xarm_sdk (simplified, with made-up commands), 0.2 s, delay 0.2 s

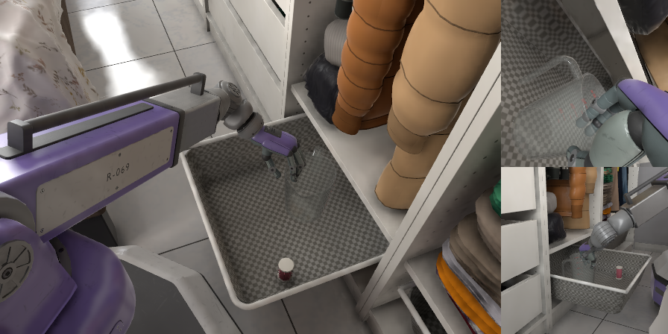R 585 -159 126, -27 -30 -92, 35 -92 19, 23, tips 16 28 122, 21 68 123, 4 65 123, -13 67 119, -27 67 108. Camera 1 -331 921, 56 25 -79, 41 -91 0
arm.set_servo_cartesian([584.9, -158.7, 125.8, 168.2, 20.4, 17.0])
arm.set_gripper_position(213)
arm.move_thumb(15.5, 28.0, 121.8)
arm.move_index(21.0, 67.5, 122.8)
arm.move_middle(4.3, 65.3, 122.9)
arm.move_ring(-12.6, 67.2, 119.2)
arm.move_little(-27.5, 66.6, 107.7)

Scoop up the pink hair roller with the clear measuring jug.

arm.set_servo_cartesian([584.8, -158.7, 124.2, 168.2, 20.4, 17.0])
arm.set_gripper_position(100)
arm.move_thumb(15.1, 34.1, 121.8)
arm.move_index(21.0, 60.6, 122.4)
arm.move_middle(4.3, 57.2, 122.9)
arm.move_ring(-12.6, 60.7, 119.2)
arm.move_little(-27.6, 59.9, 107.7)
